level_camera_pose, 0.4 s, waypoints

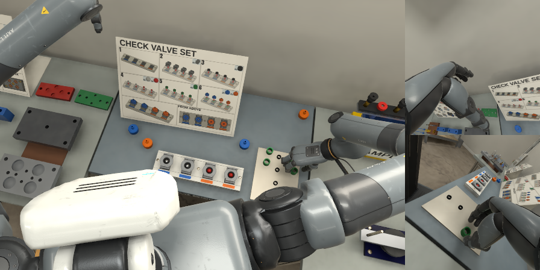R 310 987 335, -1 100 0, -100 -1 9, 33, tips 16 22 124, 26 71 125, 6 71 125, -13 40 66. L -242 526 562, 0 100 0, 21 0 -98, 96, tips 17 13 122, 29 -106 123, 6 -107 125, -18 -107 121. Camera 1032, 0 91 42, 100 0 0
R577747334499600500400499509033t500500500i500500500m500500500r500500500 L439632391500600500521500402096t500500500i500500500m500500500r500500500

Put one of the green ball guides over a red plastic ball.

R577749334500600500400500509031t500502500i500498500m500499500
